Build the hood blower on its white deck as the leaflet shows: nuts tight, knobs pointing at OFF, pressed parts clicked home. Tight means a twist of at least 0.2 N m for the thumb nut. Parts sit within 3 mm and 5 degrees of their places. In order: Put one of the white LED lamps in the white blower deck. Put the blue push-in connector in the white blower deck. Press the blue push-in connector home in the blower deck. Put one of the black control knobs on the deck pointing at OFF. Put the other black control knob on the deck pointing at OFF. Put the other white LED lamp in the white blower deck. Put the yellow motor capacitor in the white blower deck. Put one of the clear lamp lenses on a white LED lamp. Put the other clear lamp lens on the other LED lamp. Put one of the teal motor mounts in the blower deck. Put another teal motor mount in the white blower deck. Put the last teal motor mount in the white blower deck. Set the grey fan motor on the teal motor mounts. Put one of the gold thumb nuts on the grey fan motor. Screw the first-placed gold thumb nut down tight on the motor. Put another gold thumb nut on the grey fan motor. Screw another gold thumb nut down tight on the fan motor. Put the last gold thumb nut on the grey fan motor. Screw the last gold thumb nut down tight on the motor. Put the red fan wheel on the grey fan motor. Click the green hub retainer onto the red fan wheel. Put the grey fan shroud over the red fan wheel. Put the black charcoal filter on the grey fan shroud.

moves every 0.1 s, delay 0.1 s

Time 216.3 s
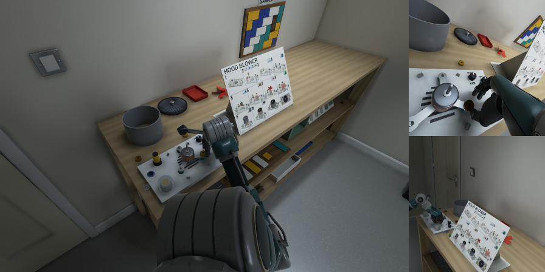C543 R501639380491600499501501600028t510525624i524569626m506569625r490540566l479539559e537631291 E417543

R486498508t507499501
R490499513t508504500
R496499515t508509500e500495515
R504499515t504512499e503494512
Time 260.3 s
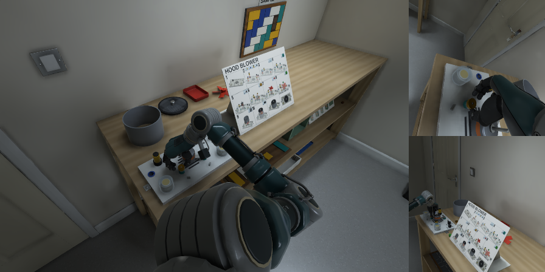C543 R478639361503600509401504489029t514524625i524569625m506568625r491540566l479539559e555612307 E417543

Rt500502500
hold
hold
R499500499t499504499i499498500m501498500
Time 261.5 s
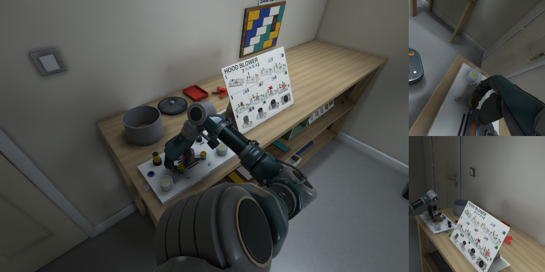C543 R479639361503600509413507452022t516528624i524566625m506565625r490540566l478539559e553607316 E417543

Rt502528490i498487496m499487495r500500497l501500497
Rt503531487i499487495m499487494
R498499498500504500500t504530487i498486495m499487494r500500497l501501497
R498499498501523502500r500500497
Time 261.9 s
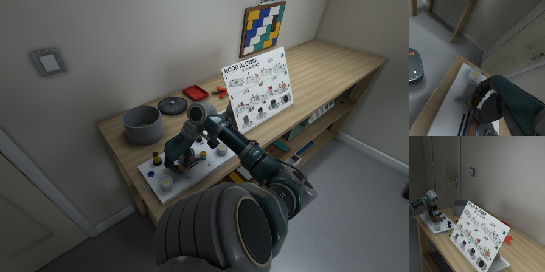C543 R479640361503600509413507452015t514531624i523563624m505561624r490540563l479539557e552607316 E417543

R498499498502544504500l500500498
R499499498502555505500r500500497l500500498
R499499499502557506500t508529488l500500498e494530453
R498499499503558506500
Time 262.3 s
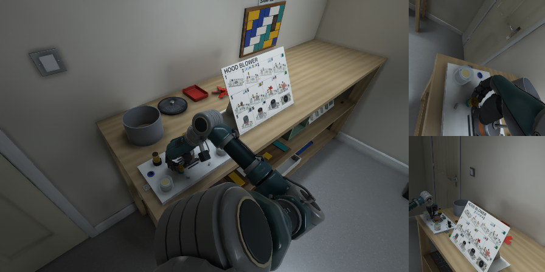C543 R479640361504600509400504502013t511533623i524562624m505560624r490540560l479540554e555614303 E417543

R498499500503555506500t508521493i498489497m501491497r500500498l500500499e473533461
R498498500502536504500t504507498i499496499m500497499r499500500l500500501
Rt502500500i499500500m499500500r500500501
R499499500500497500500t502500500i499502500m499501499
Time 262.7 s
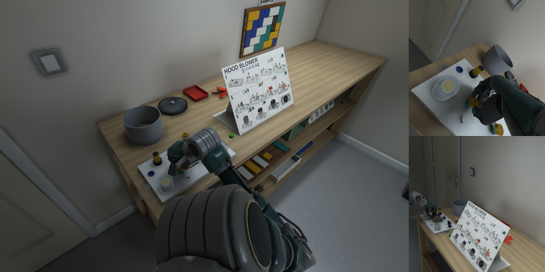C543 R479640361503600509425497566014t508532623i525562625m505561624r490540558l479540553e547626289 E417543

R499499499500487499500t502500500i500502500m500502500
R499499499500482498500t502500500i500503500m500503500
R498500499500481498500t502499499
R499500499499481498500m500502500
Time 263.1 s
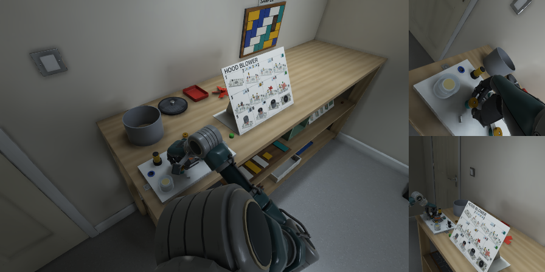C543 R479639361503600509417498555019t509529623i524565625m504562624r491540559l479540554e550623291 E417543

R499499499499479498500i500499500
R499500499499466497500t501501500i500498500
R499500498498452495500e507473540
R499500499498445494500t501502500
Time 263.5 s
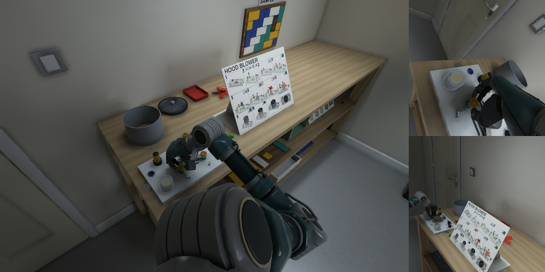C543 R479640361504600509402502521021t510528623i524565625m504564624r491540559l479540554e555616299 E417543

R499499499498447495500t500501500
R499499499498467497500
hold
R500500498500499500500
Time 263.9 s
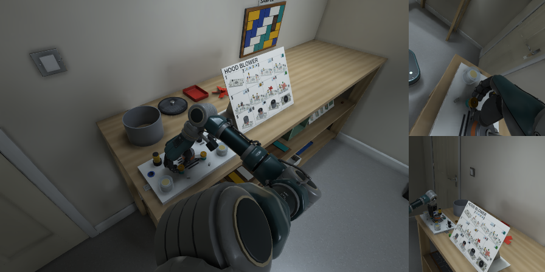C543 R479640361504600509411507455020t510529623i524564625m504564624r491540559l479540554e554606316 E417543

hold
hold
R499500499
Rt505497502i500500501m502500502r499500507l500499506
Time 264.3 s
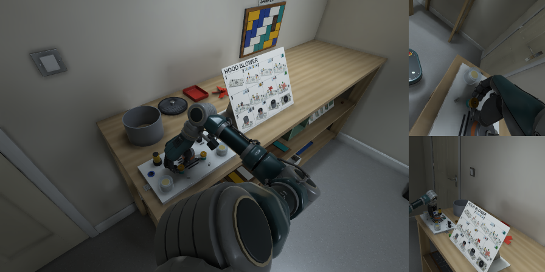C543 R479640361503600509411507454020t510529623i524564625m504564624r491540559l479540554e554606316 E417543

R501499499t506506500i499498500m502499500r499500506l500499505
R502499499t506518496i499492498m501494498r500501502l500500501
R502500499t505531488i498485495m500486494r500500497l501501497
R501500499500502500500t505536483i497480493m499481492r500500497
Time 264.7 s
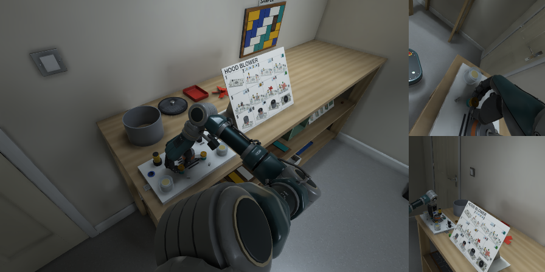C543 R479640361503600509411507455017t515531624i524563625m506564625r490540564l478539557e554606316 E417543

R500499499500508501500m499481491r500500497l501501498
R500499499501515501500m499481491r500500497l500501498
R500499499501518501500i498481492m499481491l500500498
R500500499501519502500r500501497l500500498
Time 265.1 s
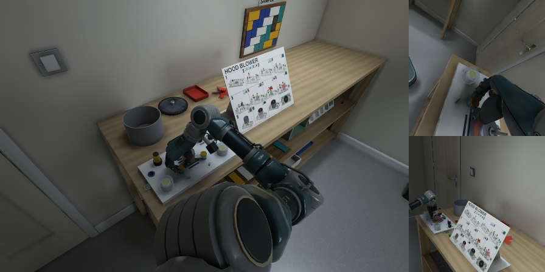C543 R480640361504600509405506468015t513533623i523562625m507564625r490540560l479541554e555607313 E417543

R500500499501519502500i497483493m498480490l500501498
R500499498501519502500
R499499499501519501500r500501498l500501498
R499499499501519501500
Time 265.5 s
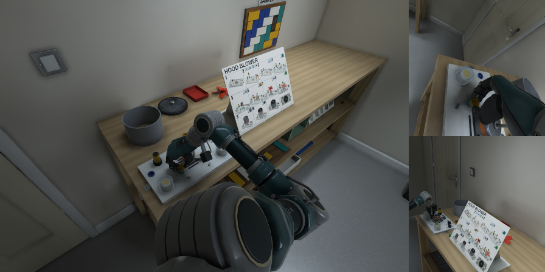C543 R480640360503600509400504495012t509534623i525561625m504562624r490541558l478541552e557611306 E417543

R499499500501519502500t512533484i496483493
R499499500502519502500t514533484r499501499
R499499500502515501500
R499499501501510501500
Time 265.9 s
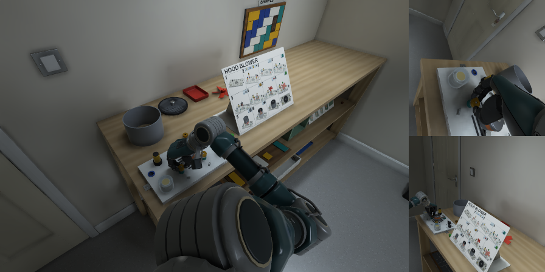C543 R479640360503600509402501522012t507534622i524559624m503563624r490542556l478542551e556615299 E417543

R500499501500507500500t516533484r500501500
R499500499500500500500
hold
Rt517534483i496484493
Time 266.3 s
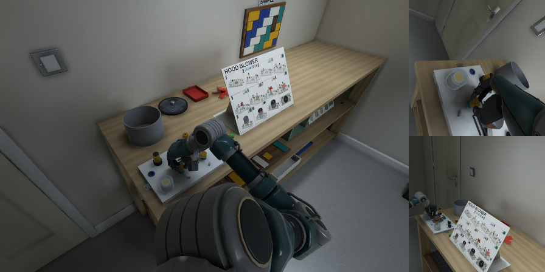C543 R479640360503600509403500526012t507534622i524559624m503563624r490543556l478542551e556617297 E417543

hold
hold
R500500500500498499500t516531486i497485493m502482491
R500500500500496499500t508515496i498493498m501492497
Rt499500500i499500500m499500500
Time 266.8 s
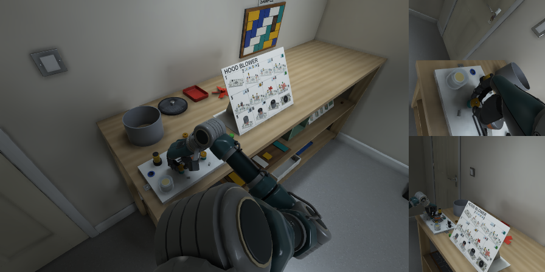C543 R479640360503600509403501524012t509534623i524559624m504563624r490543556l478542551e556616298 E417543

Rt498499500i499501500m499501500
Rt499499500i500501500m499501500
R499500500t501498500i500502500m500502500
Rt501497500i500503500m499503500
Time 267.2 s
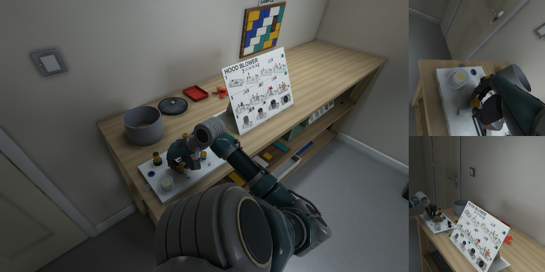C543 R479640360503600509402501522016t507531623i525561625m504565625r490543556l478542551e556616299 E417543

Rt504492500i499507500m501507500r500498503l500499504
Rt505494501i499508500m502504500r500497504l500499503
Rt505496501i499506500m503501500r500498507l501498505
Ri500501500l500500503
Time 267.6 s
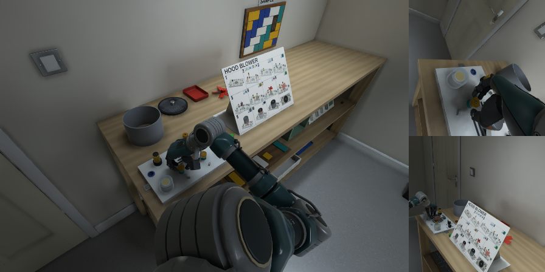C543 R479640360503600509402501522029t511525623i524568625m504570625r490541559l478541553e556616298 E417543

R498492501t502500500r500499503l500500503
R495478504500499500500r500500502l500500502
R487474515500496501500t501499500i500501500m500501500r500500502
R476482529499494501500r500500502l501500501
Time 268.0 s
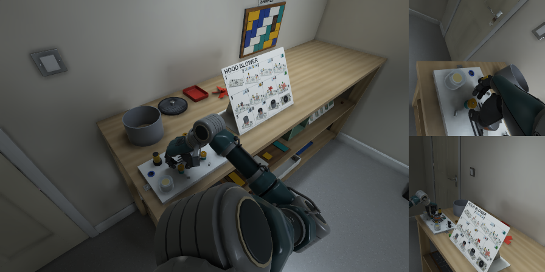C543 R478636361503600509402501521030t514524624i524569625m506569625r490540564l478540557e556614301 E417543

R469491539498493501500l501500501
R466496542498492501500r500500501
R470499543498491502500l500499501
R476500545499491502500
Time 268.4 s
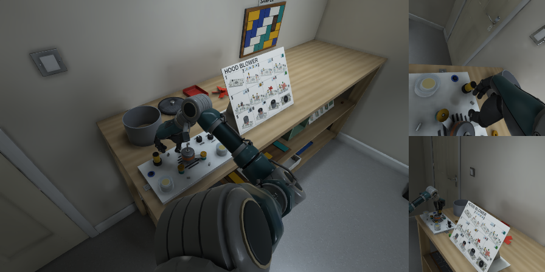C543 R467631376501600506401500511032t515523624i524571625m506570625r490540566l479540558e546609320 E417543

R488502547499491502500
R502505549499491502500
R516507546498491502500
R526507539498492501500
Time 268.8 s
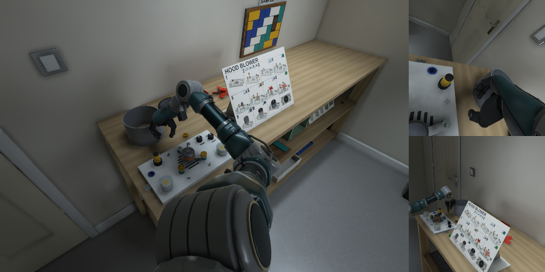C543 R461633396498600503400498498032t515523624i524571625m506570625r490540566l478539559e534601335 E417543

R530506530499494501500
R528505523500495501500
R523505516500496500500
R517503512500497500500
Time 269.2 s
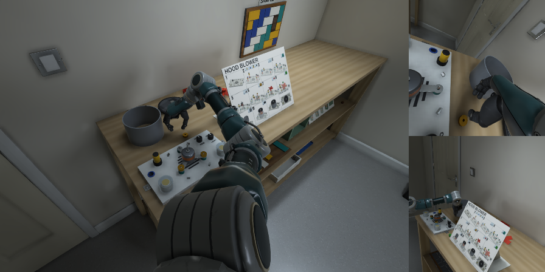C543 R472636411495600500401495488032t515523624i524571625m506570625r490540566l478539559e528594341 E417543

R511502507
hold
hold
hold
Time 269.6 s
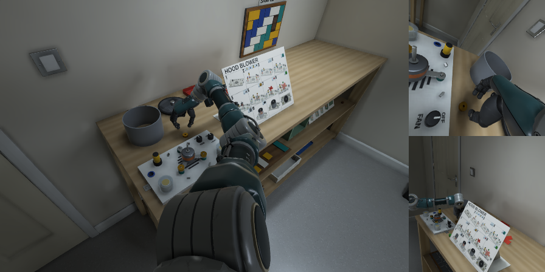C543 R477637415495600499401495485032t515523624i524571625m506570625r490540566l478539559e526591344 E417543

hold
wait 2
R500499497
hold
hold
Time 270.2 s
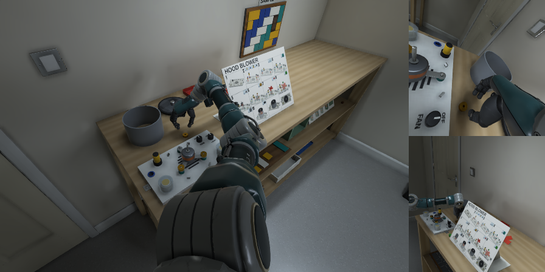C543 R477637414496600500401496485032t515523624i524571625m506570625r490540566l478539559e526591344 E417543

hold
R502509496
R504519494500499500500
R504522494
R502518496
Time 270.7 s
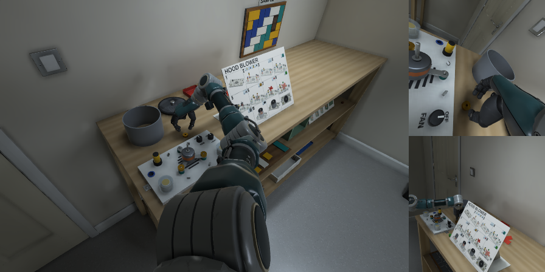C543 R478641414496600500401496485032t515523624i524571625m506570625r490540566l478539559e526593343 E417543

R500513498
R500509498
R500504498
R500501498
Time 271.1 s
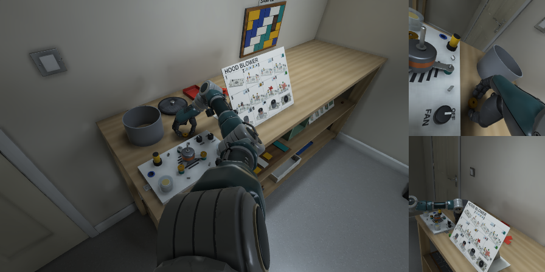C543 R479647413496600499401496484032t515523624i524571625m506570625r490540566l478539559e525594342 E417543

hold
Rt500505500i500496500m500495500
Rt500510500i500490500m500489500
Rt500511500i500490500
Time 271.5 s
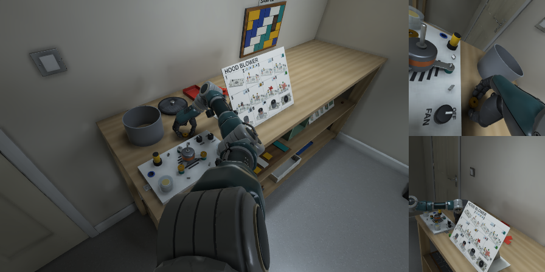C543 R479648413496600500401496484027t515525624i524569625m506568625r490540566l478539559e525595342 E417543

Rt500502500i499500500m500499500
Rt501506498i499500499m500499498r500500498l501500499
Rt502512496i499497498m500497497r500500497l501500497
Rt502512496i499494498m500495498
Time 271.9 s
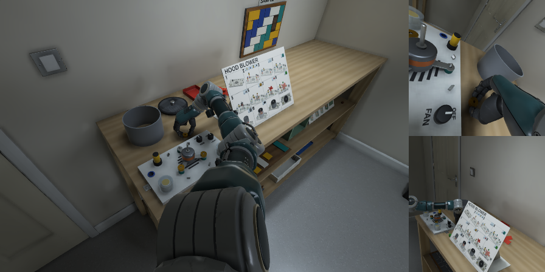C543 R479648413496600500401496484018t515531624i523565625m506563625r490540565l479539559e525595342 E417543

Rt501511497i499492498m500495498r500500497l501500497
Rt500510497r500500497
Rl501501498
Rm500495499r500500497l500500498
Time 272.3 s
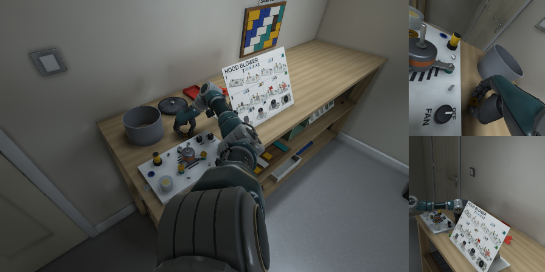C543 R479648413496600500401496484016t515532623i523565625m506562624r490540561l479539555e525595342 E417543

R500493498l500500498
R500481498
R500474498r500501498l500501498
R500474497
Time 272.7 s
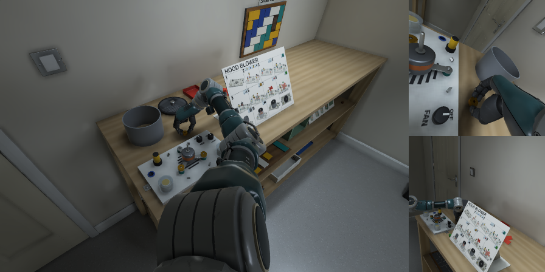C543 R479643413496600500401496484016t515532624i523564625m506562625r490539559l479539553e526594342 E417543

R500478498
R500483498r500501499l500501499
R500489498
hold
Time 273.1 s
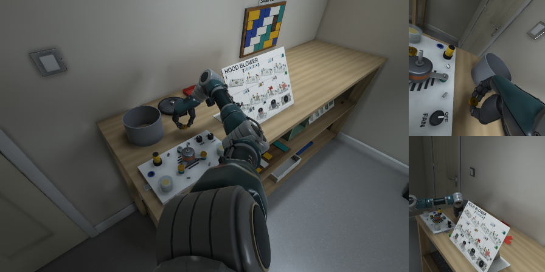C543 R479635413495600500401495484016t515532624i523564625m506562625r490541557l478541551e527592343 E417543

Rr499501499l500501500
R500499498
hold
R500497498r500502499
R500493498e498489503
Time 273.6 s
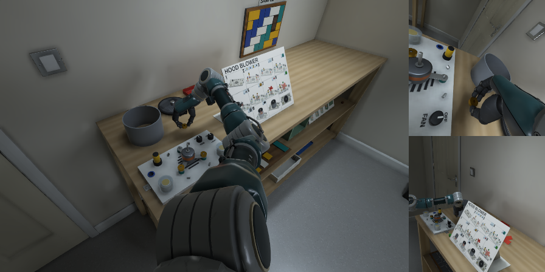C543 R479634413495600500401495484016t515532624i523564625m506562625r490542556l478542551e528591343 E417543

R500486498e498482503
R500480498e497477503
R500475498e497475503
R500471498e497474503
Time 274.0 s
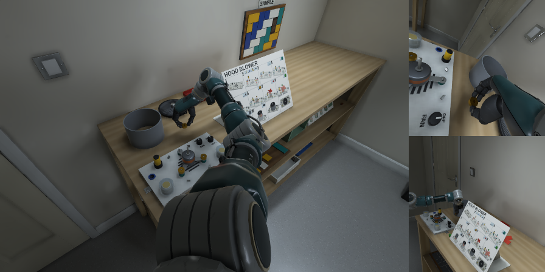C543 R479634413496600499401496484016t515532624i523564625m506562625r490543556l478542551e528591343 E417543

R500474498e496475503
R500477498e496475503
R500478498e496475503
R500476498e497475503
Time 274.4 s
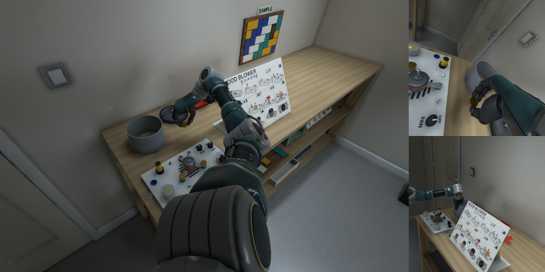C543 R479633413496600499401496484016t515532624i523564625m506562625r490543556l478542551e528591343 E417543

R500477498e497476503
R499479498e496477503
R499480498e496477503
R500479498e496477502
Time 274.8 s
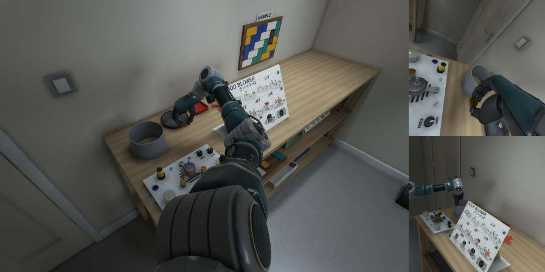C543 R479632413495600499401495484016t515532624i523564625m506562625r490543556l478542551e528590343 E417543

R500479498e496476502
R500481498e496476502
R500487498e496481502
hold
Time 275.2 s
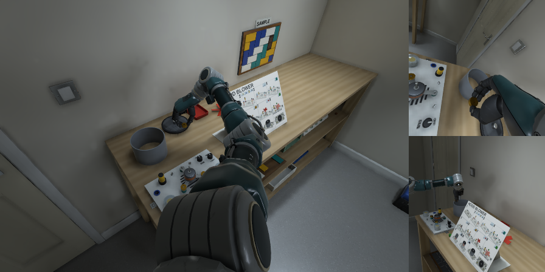C543 R479633413496600500401496484016t515532624i523564625m506562625r490543556l478542551e528591343 E417543

hold
R500499498
hold
hold
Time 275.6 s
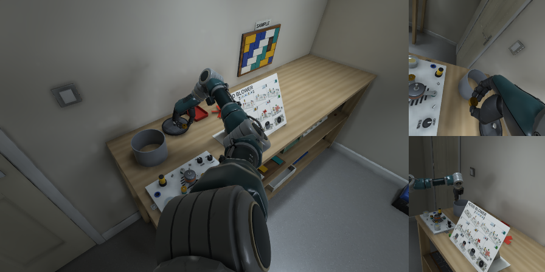C543 R479634413496600499401495484016t515532624i523564625m506562625r490543556l478542551e528591343 E417543

R498491485500493499500
R497485473500486499500
R496486467499482500500
R495492467499482500500
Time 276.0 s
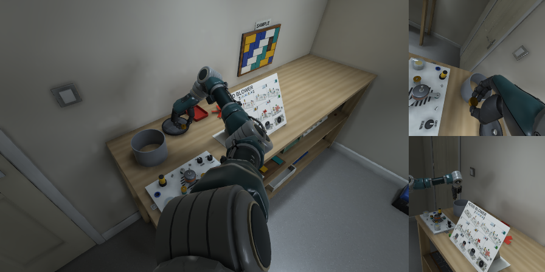C543 R478631408496600499403496475016t515532624i523564625m506562625r490543556l478542551e530592341 E417543

R495503470499482499500
R496512474499481499500
R497519480498481500500
R498524485498482500500
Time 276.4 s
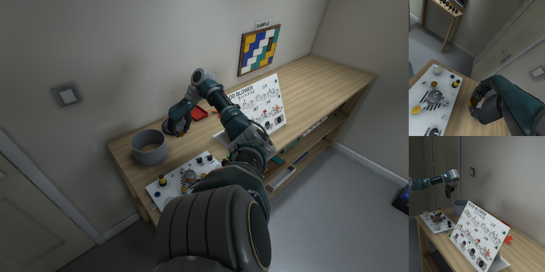C543 R476632396498600497413497450016t515532624i523564625m506562625r490543556l478542551e531594340 E417543

R498526489499482500500
R498526491499481499500
R498526492499481499500
R499527493500482500500
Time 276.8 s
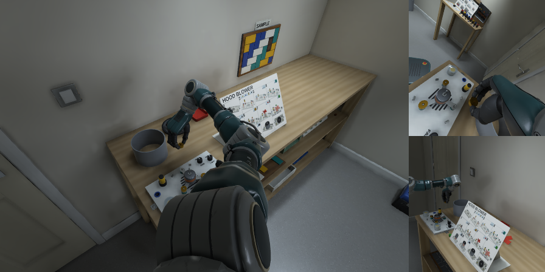C543 R476643391499600495430496428016t515532624i523564625m506562625r490543556l478542551e527594342 E417543

R499529493500482500500
R499530492500482499500
R499529493500483499500
R499528493500485499500
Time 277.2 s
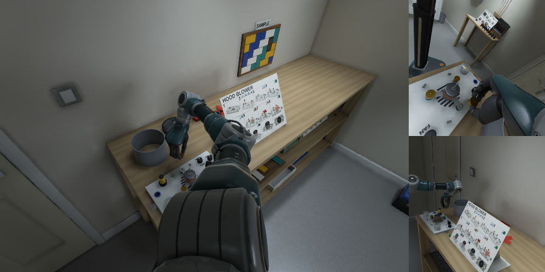C543 R475656389502600494452496412016t515532624i523564625m506562625r490543556l478542551e518594344 E417543

R500523493500488500500
R500516494500491500500
R501508496t500510497i500494498
hold
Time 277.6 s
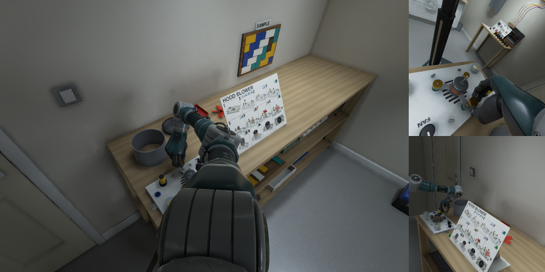C543 R475666387503600494469496405016t515532624i523564625m506562625r490543556l478542551e510596344 E417543

hold
hold
hold
hold
R501497496
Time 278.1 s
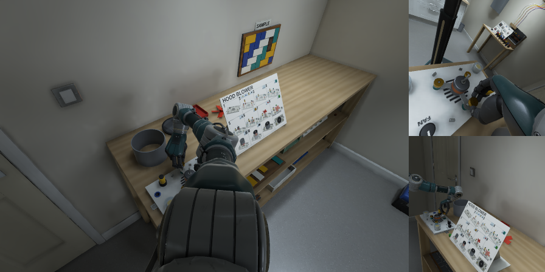C543 R475667387504600494470496405016t514532624i524564624m506562625r490543556l478542551e509596344 E417543

hold
R502498496
hold
hold
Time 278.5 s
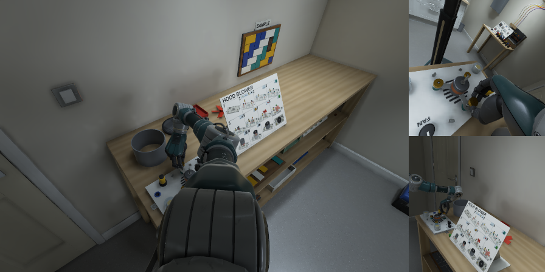C543 R475667387503600494470496405016t514532624i524564624m506562625r490543556l478542551e510596344 E417543

hold
R501500497500500501500
R501502497500500502500
R501503497500500502500
R501503497501500502500
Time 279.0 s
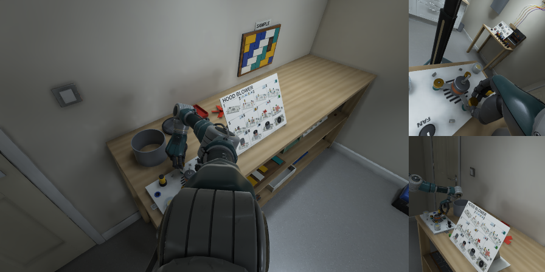C543 R475668387502600494470495405016t514532624i524564624m506562625r490543556l478542551e510596344 E417543

R501502497501500502500
R501502497500500503500t502511497i499495499
R500503497500500502500
R500504497
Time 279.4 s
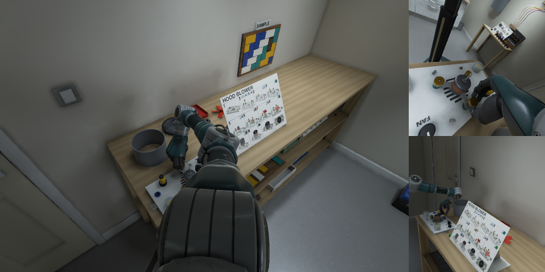C543 R475669387499600495470494405016t514532624i524564624m506562625r490543556l478542551e510597344 E417543

R501504497i499493498m499495498
R501504497
R501504497
R501504497
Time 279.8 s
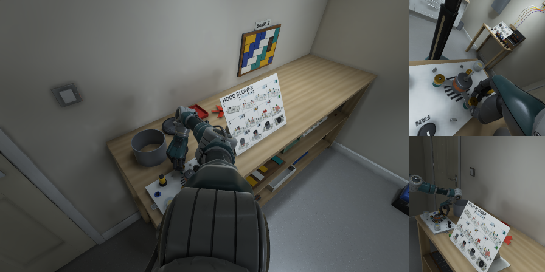C543 R475672387498600495470494405016t515532624i524564625m506561625r490543556l478542551e508597343 E417543

R501503497
R501503497
hold
R501498497
